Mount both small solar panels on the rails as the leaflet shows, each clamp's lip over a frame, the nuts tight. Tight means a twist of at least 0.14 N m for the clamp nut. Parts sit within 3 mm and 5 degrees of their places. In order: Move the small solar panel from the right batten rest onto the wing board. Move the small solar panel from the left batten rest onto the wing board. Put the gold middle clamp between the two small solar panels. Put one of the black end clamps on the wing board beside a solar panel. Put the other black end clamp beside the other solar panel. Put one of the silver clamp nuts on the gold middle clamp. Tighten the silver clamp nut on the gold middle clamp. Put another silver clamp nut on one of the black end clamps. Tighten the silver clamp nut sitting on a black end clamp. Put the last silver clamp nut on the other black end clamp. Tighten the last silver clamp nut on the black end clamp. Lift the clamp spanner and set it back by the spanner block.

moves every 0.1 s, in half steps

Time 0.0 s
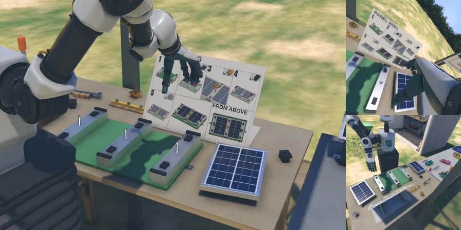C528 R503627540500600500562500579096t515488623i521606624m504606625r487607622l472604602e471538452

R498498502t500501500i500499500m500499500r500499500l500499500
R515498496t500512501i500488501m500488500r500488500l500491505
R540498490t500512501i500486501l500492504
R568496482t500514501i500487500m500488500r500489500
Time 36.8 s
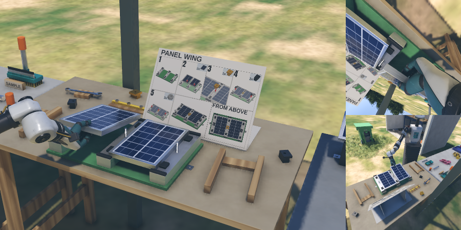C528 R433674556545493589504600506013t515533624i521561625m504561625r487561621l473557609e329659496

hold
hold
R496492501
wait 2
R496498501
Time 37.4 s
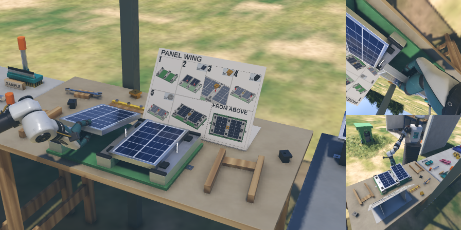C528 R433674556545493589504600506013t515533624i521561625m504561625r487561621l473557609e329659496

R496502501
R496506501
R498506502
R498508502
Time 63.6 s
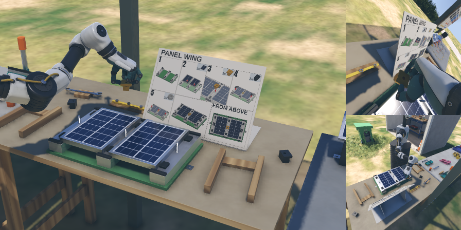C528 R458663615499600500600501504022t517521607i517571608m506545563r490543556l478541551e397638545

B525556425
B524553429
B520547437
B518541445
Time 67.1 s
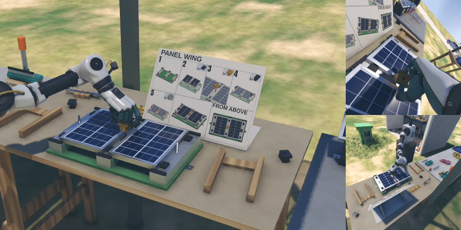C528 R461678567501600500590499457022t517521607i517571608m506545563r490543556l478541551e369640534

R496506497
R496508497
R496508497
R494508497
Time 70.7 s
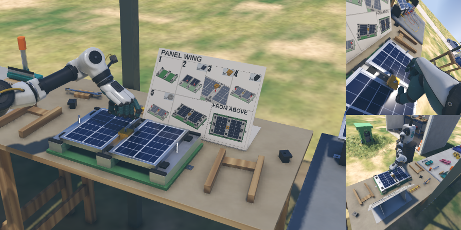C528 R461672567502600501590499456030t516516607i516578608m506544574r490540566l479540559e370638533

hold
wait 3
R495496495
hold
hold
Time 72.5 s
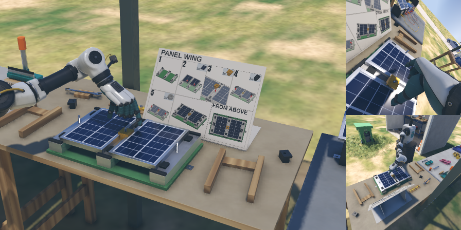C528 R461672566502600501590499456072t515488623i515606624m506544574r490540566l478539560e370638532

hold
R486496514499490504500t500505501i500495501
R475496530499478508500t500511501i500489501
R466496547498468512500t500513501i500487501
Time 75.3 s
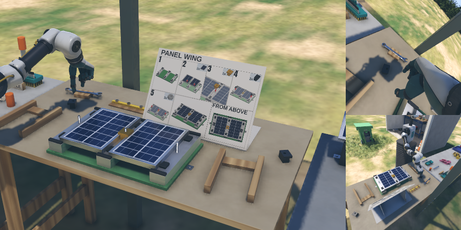C528 R409674636493599491528510595035t515512625i515581625m506544575r490540566l479539559e353640560

R450498549513460494500
R455498543511466494500
R464498537509472495500
R476496521507484497500
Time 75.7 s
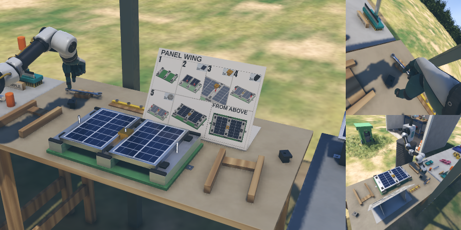C528 R401674646499600498504502600035t515512625i515581625m506544575r490540566l479539559e350639564

hold
hold
hold
hold
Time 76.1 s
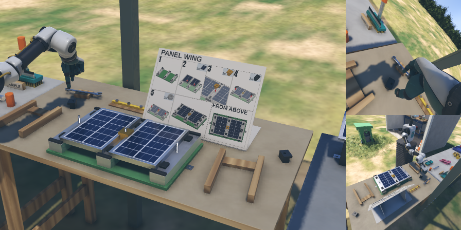C528 R399674648500600500499500600035t515512625i515581625m506544575r490540566l479539559e350639565

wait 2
R498520498
R499546496
R499564496
R499562496
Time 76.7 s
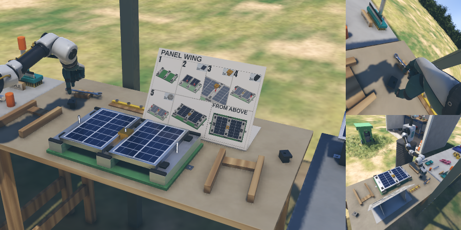C528 R399682648500600500499500600035t515512625i515581625m506544575r490540566l479539559e349641564

R498554498500500498500
R496544497
R496522497
R496506497
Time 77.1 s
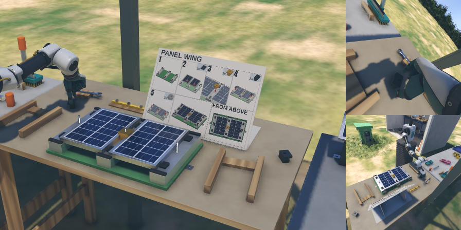C528 R400692648500600500499500600035t515512625i515581625m506544575r490540566l479539559e348641565

hold
hold
hold
R497496495
R495500495
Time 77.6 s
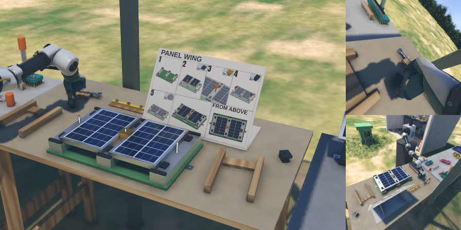C528 R400692648500600500499500600035t515512624i515581625m506544575r490540566l479539559e348641565

R497506495
R496510497
R496512497
R494512497t500505500i500495500
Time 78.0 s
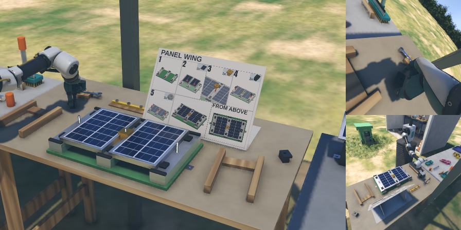C528 R400695648500600500499500600035t515512625i515581625m506544575r490540566l479539559e347641565

hold
R496500497t500505500i500495500
Rt499504500i500495500
Rt499504500i500495500
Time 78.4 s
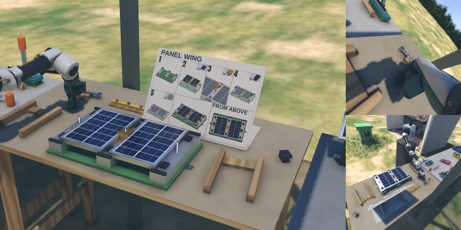C528 R400696648500600500499500600026t515518625i515574625m506544575r490540566l479539559e347641566

Rt500504500i500495500
Rt500504500i500495500
Rt500501500i500499500
Rt501506499i501494499m500500499r500500499l500500499
Rt501511498i501489498m500500497r500500497l500500498
Rt501514497i502485497l500500497
R497490495m500500497r500500497
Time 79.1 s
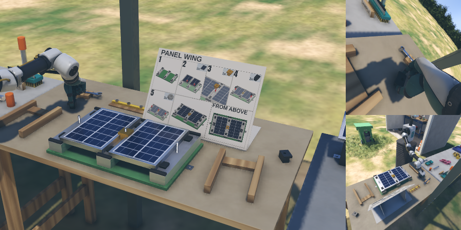C528 R400696648500600500499500600021t515521624i515571625m506544573r490540564l479539558e347641566

R497470495t501515497i502484497m500500497r500500497l501500497
R497446495i501485496m500500497r500500497
R497420495m500500497r500500497l501501498
R492406497m500500497r500500497l500500498
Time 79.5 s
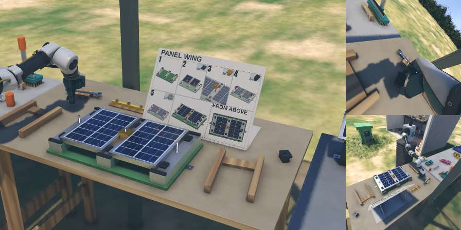C528 R400690648500600500499500600021t515521624i515571625m506544569r490540561l479539555e348642564

R482398499500498502500
R465402503500494502500m500500497r500501498l500500498
R450424506500490500500
R444454507500488500500
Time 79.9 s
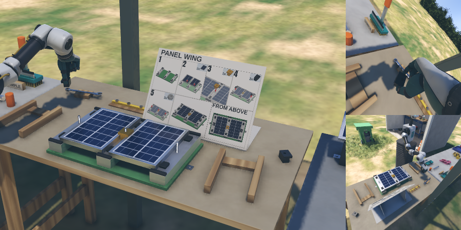C528 R394670648500600501495499600021t515521624i515570625m506544565r491540558l479540552e349641564

R459480504m500501498r499501499l500501499
hold
R496496497500498500500
Rr500501499l500501499
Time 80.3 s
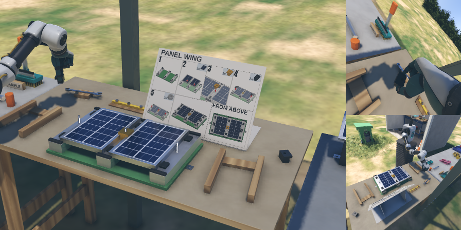C528 R389668649500600500492500600022t515521624i515570625m506545563r490541557l479540551e348643564

hold
hold
B501498497
B502490488
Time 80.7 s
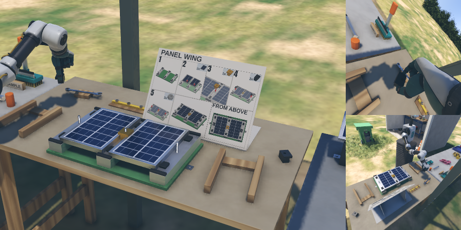C528 R390668648500600500492500600022t515521624i515570625m506545563r490542556l478541551e348643564

B505479474
B507467460
B509458447
B509449437
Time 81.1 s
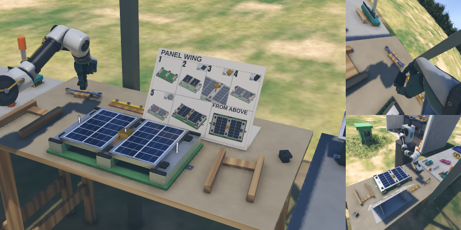C528 R420668631500600500504500600022t515521624i515570625m506545563r490542556l478541551e365642554

B510443429
B511439425
B511439423
Rt500515497r500501499 B511439423
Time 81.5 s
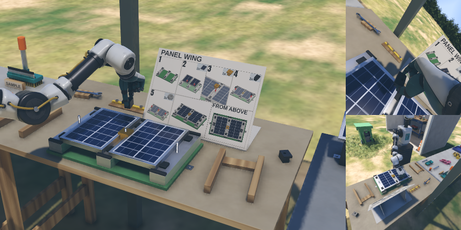C528 R467669590500600500525500597022t515521624i515570625m506545563r490542556l478541551e396643528

B510443428
B509448436
B508455445
B507464455
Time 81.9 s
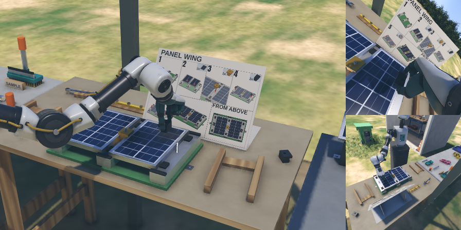C528 R498668550500600501542499591022t514521624i515571625m506545563r490543556l478541550e418643500

B506476468
B503488484
hold
hold
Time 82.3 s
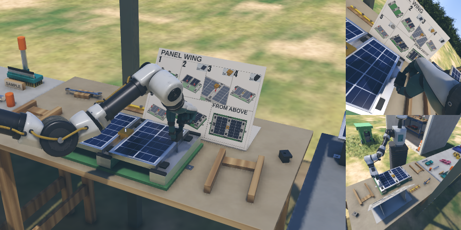C528 R504668541500600500546500589022t514521624i515571625m506545563r490543556l478541550e423643491

hold
hold
hold
hold
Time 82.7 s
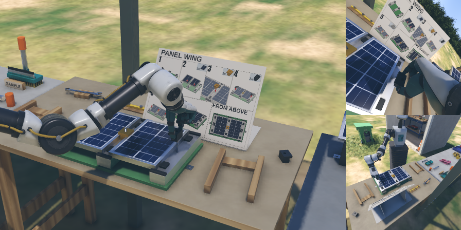C528 R504668541500600500546500589022t514521624i515571625m506545563r490543556l478541550e423643491

hold
hold
hold
hold
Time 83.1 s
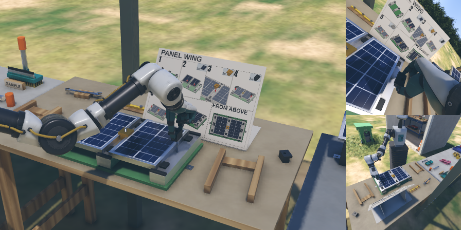C528 R504668541500600500546500589022t514521624i515571625m506545563r490543556l478541550e423643491

R498498502
R499502516500500502500
R501510531501498504500
R499518532501498506500
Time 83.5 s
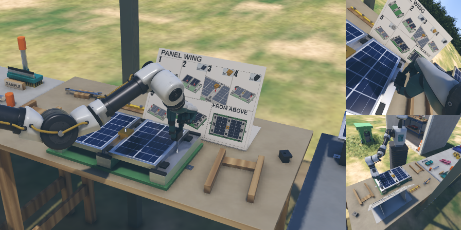C528 R505670545498600501545500589022t514521624i515571625m506545563r490543556l478541550e424641495

R499522518
R497516508
hold
hold
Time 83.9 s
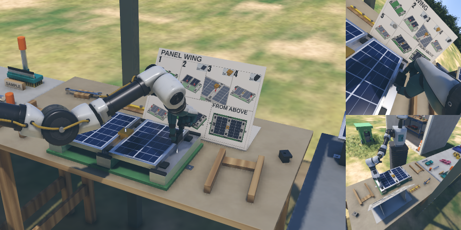C528 R505674546497600501545501589022t514521624i515571625m506545563r490543556l478541550e424639497

hold
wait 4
R498494498
hold
hold
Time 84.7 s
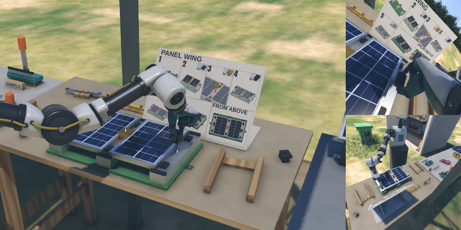C528 R505674546497600501545501589022t514521624i515571625m506545563r490543556l478541550e424639497

hold
R496496499
hold
R496498497500500498500
R496502497
R496506499
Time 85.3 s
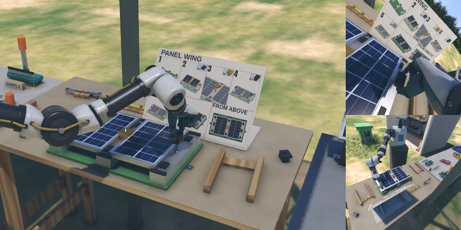C528 R505674546498600501545500589022t514521624i515571625m506545563r490543556l478541550e423639497

R496508499
R496508499
R496508499
R496508499
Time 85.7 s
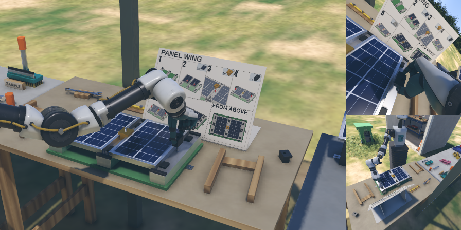C528 R505677546498600501545500589022t514521624i515571625m506545563r490543556l478541550e423640497

R496508499
R496506499
R496506499
R496508499
